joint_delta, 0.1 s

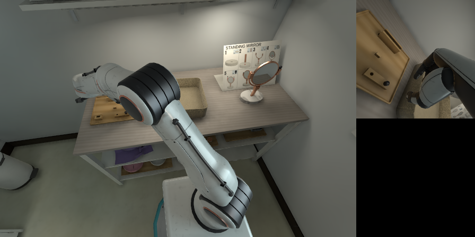R joints -43 37 83 -70 67 49, 647 338 900, 0 -39 -92, 100 -4 2, 24, tips 21 35 177, 21 99 178, 9 62 105, -14 57 94, -31 55 85. Torso joints 468. Base. Camera 14 146 1526, 59 -10 -80, -16 -99 0

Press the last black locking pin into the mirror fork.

R475551462489507527499t500500499i500500500m500500500r500500500l500501500 B500500500
